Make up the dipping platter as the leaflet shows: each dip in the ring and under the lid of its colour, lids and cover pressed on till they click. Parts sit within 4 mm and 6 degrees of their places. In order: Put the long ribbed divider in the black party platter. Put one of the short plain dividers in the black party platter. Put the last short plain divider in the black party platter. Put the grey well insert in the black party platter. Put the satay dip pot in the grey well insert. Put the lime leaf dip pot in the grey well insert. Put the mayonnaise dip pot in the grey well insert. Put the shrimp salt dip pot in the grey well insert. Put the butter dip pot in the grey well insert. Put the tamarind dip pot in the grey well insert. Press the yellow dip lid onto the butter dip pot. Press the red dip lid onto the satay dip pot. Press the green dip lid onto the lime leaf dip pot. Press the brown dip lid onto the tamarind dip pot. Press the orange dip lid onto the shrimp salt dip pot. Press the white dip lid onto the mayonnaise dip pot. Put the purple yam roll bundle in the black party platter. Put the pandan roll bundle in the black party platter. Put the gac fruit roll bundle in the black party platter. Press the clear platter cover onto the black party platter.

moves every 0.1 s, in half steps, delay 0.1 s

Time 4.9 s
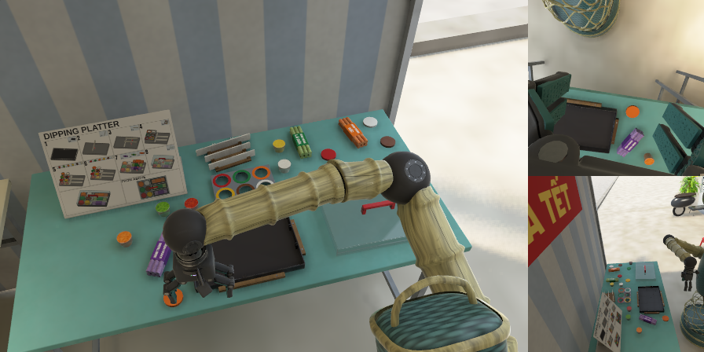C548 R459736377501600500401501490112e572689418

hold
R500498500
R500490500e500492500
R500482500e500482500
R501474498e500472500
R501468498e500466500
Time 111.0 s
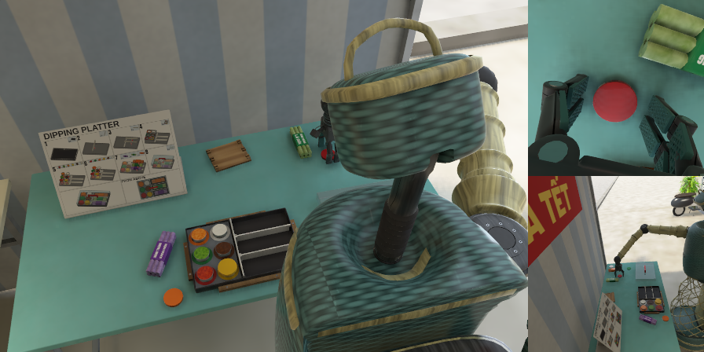C548 R554806555501600500477501597080e629683487

R500500500500500500460
R500498500500500500460
R500502500500500500490
R500500500500500500490
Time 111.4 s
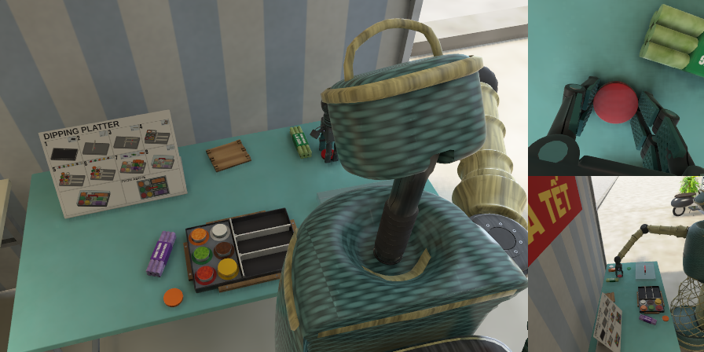C548 R554806555500600500477500597054e629683487

R500482500500500500490
R498452499
R493416491
R484392476
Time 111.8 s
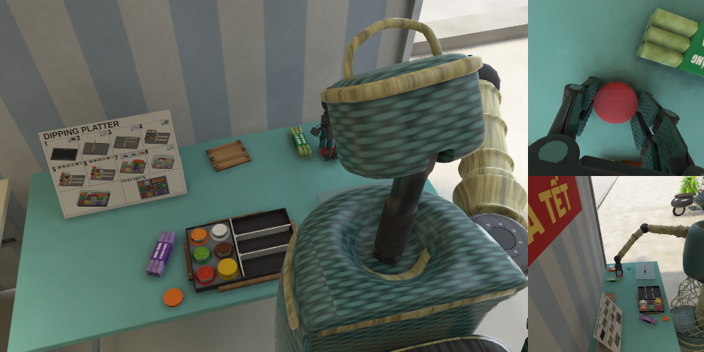C548 R554799555500600500477500597054e632677487

R464394456
R441414431
R427444413
R420468404
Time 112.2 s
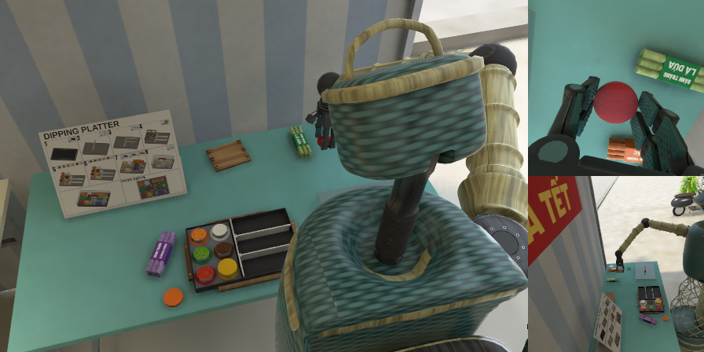C548 R544779544500600501477499597054e632663485

R419486399498500499500
R416496396
R416500396e453492509
R414500397
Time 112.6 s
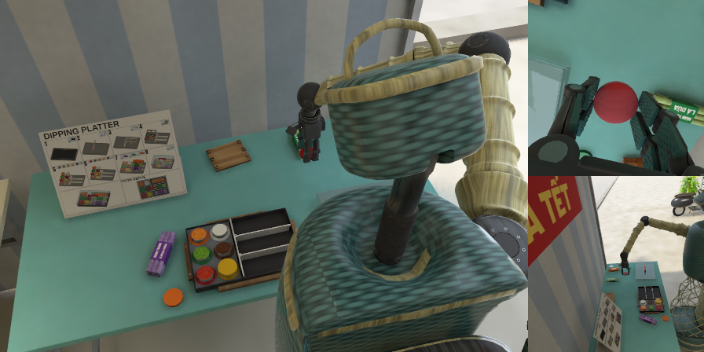C548 R527776522501600501478500597054e624658487

R414500397
R416498398
R416498396
R418500399
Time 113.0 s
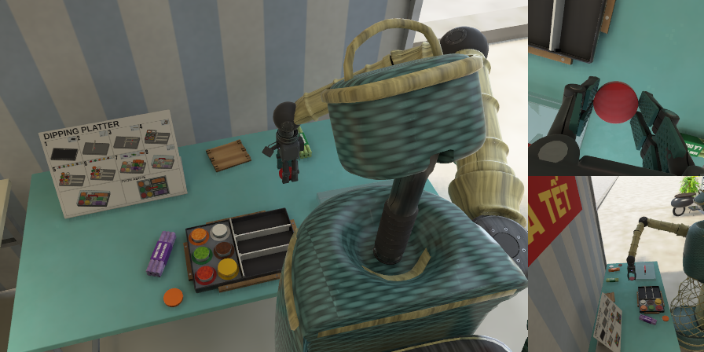C548 R508776500501600501478500597054e608656488

R418502399
R416500398
R416500396
R418500397
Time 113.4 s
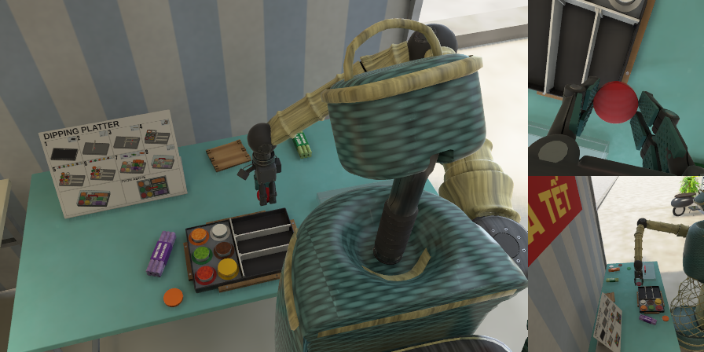C548 R493776480501600501478500597054e594655489

R416500396
R416500398
R418500399
R418502399
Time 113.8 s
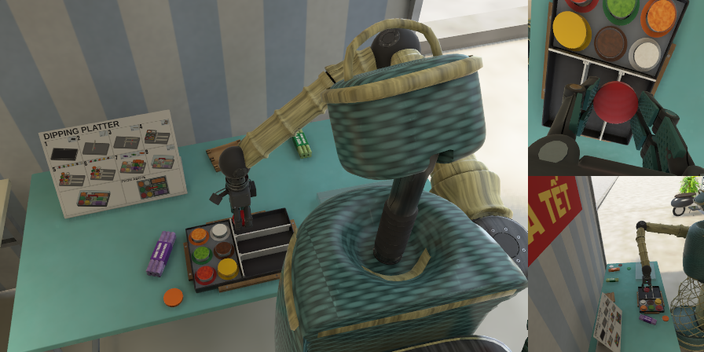C548 R474776458501600501478500597054e572655486

R418510399e400524475
R421522402e398532470
R437534421
R460544450
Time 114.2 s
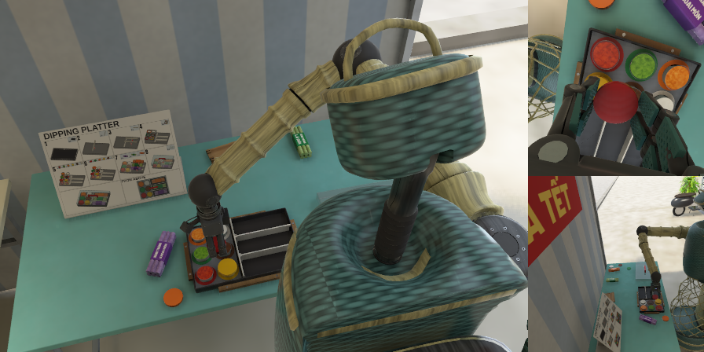C548 R454780433501600501478500597054e544661478

R483540478
R496520494
hold
hold
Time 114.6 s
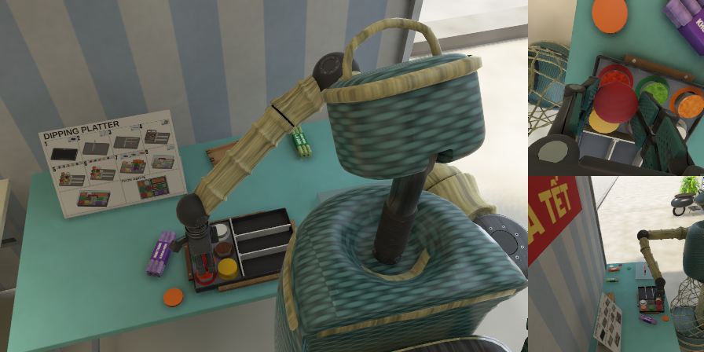C548 R451786429500600500478500597054e540665477

hold
R495520496
R490538492
R488542491
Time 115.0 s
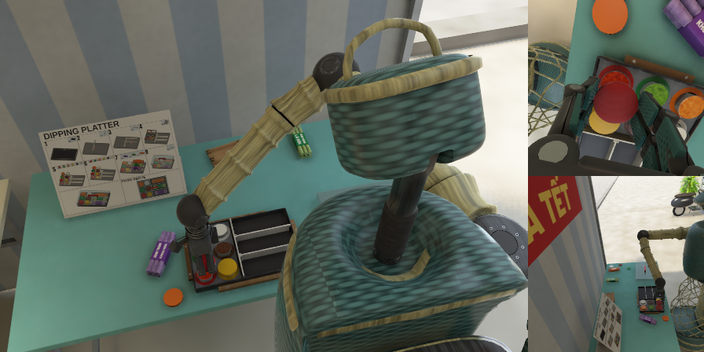C548 R450789428501600500477500597054e538668477

R491532496
R499528497
R503526499
R500524500
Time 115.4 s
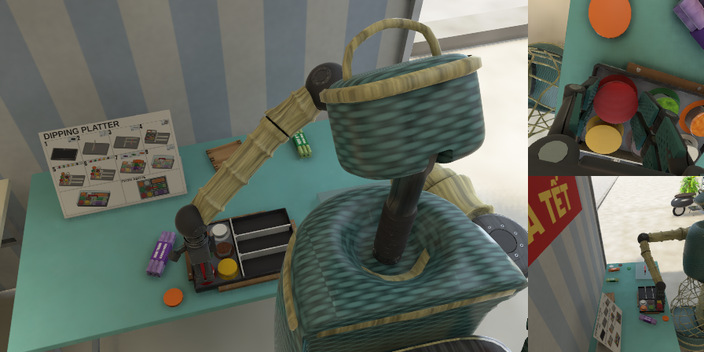C548 R449796427501600500477500597054e536671476

R496522499
R498520499
R498520499497498501500
hold
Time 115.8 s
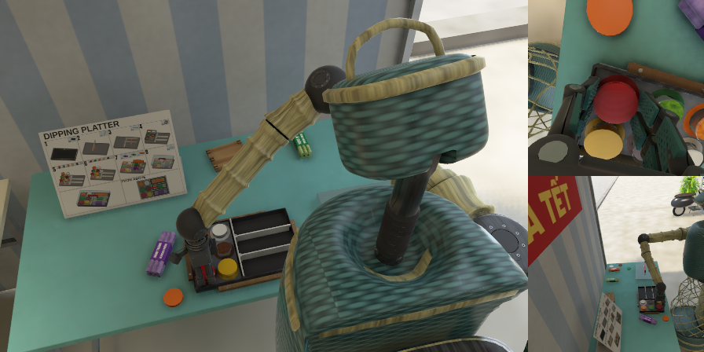C548 R449797427501600501478499597054e535673475

hold
R498510499
R498504499498500499510
R498502499498500499505
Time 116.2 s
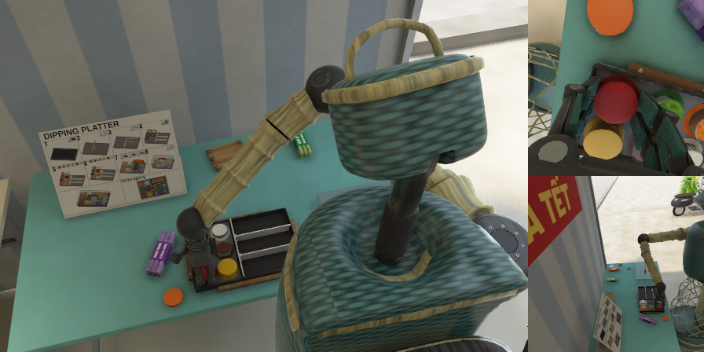C548 R449797427501600501477500597056e535673476

hold
hold
R500492500
R504466501
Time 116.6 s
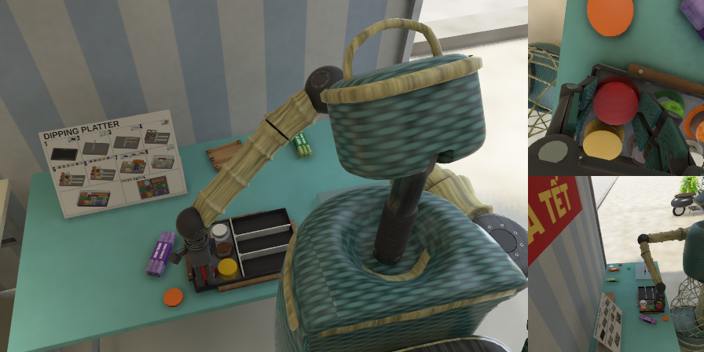C548 R449798427501600500477500597059e536673476

R510438508500500500520
R536420527
R567420548
R590440566
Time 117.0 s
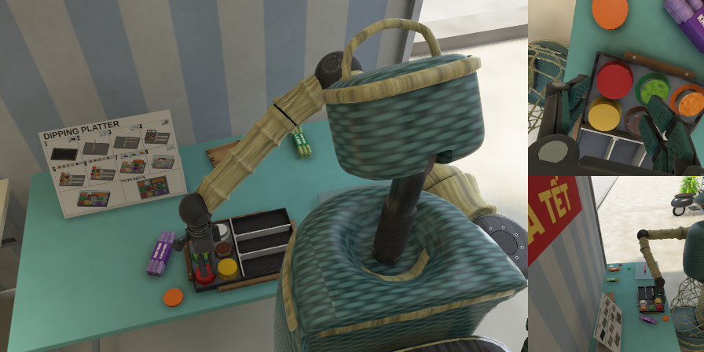C548 R456782433500600500477500597079e547661480

R603468575
R608486580
R608496580
R608500580
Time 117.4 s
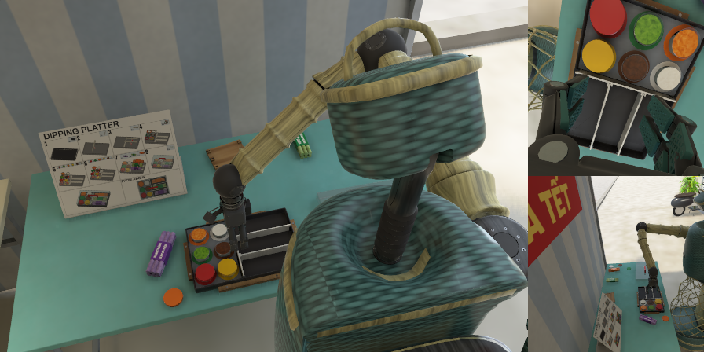C548 R479777450500600500477500597079e573654486

R608502580
R608500580
R609500578
R607500577
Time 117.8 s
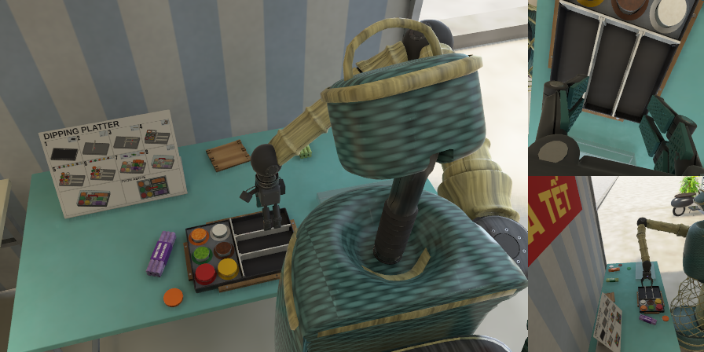C548 R503777467500600500477500597079e600651488

R606500579e616498490
R605500578e614500485
R606500579e611500480
R606498579
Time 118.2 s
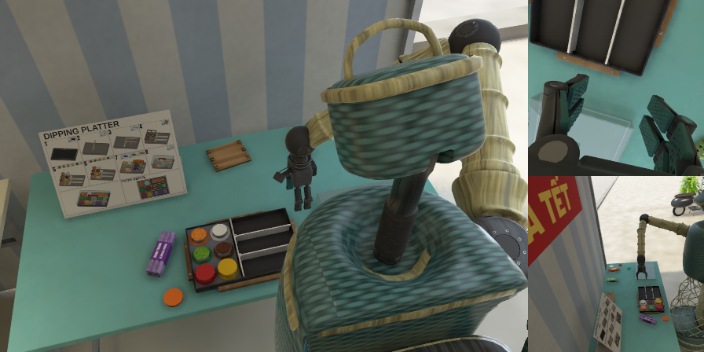C548 R524777482500600499477501597079e619651486

R606498579
R605500576
R605500576
R605500578
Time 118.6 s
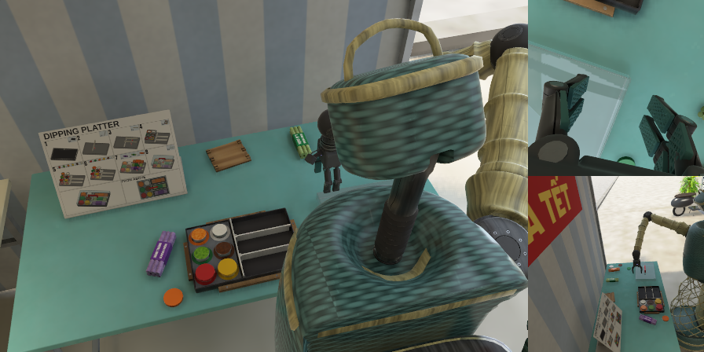C548 R547777499500600499477501597079e642651480

R606500579
R608500580
R605500578
R605506578e557520471
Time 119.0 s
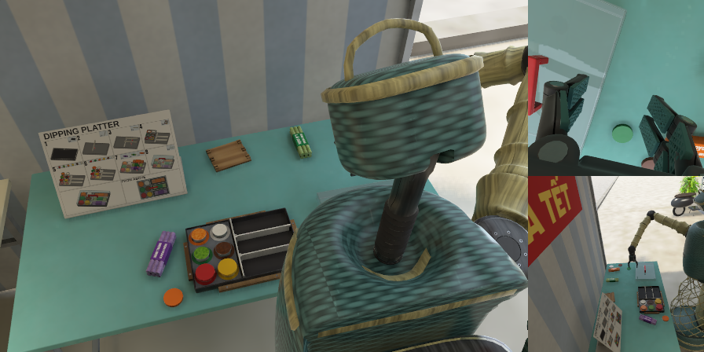C548 R571777516500600499477501597079e659653472

R603518575e548528476
R595542570
R582564560
R550572537
